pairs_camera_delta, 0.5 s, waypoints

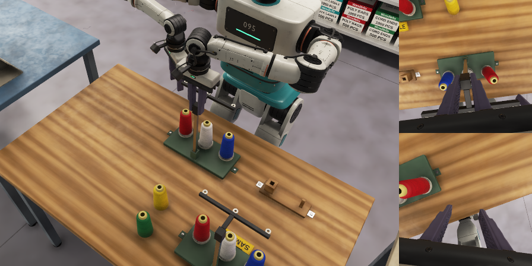R -90 -201 1456, -3 64 76, -42 -70 58, 60. L -9 -81 1200, -3 64 77, -82 -45 35, 22. Base. Camera 1144, 3 -64 -76

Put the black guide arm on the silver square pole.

R: position x=+0 y=+0 z=+0 rotation rx=+0.0 ry=+0.0 rz=+0.1 | L: position x=+2 y=-12 z=-15 rotation rx=+0.0 ry=+0.0 rz=+0.0 grip=+20
